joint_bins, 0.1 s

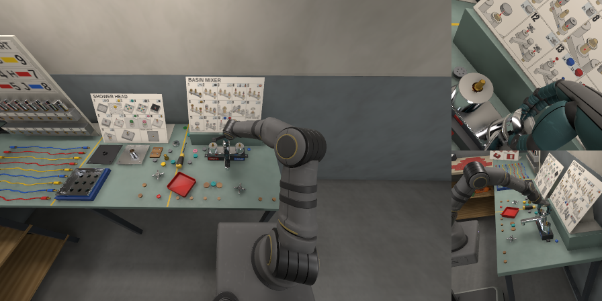R joints 10 40 36 94 -64 28 58, 581 156 921, -2 0 -100, 99 10 -2, 30, tips 11 19 104, 20 60 105, 5 61 105. Torso joints 559. Base. Head 0 50. Camera 17 159 1527, 64 0 -77, 0 -100 0

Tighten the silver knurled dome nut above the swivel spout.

111 136 119 111 135 158 160 47 128 128 128 128 128 128 128 128 128 128 128 128 128 128 128
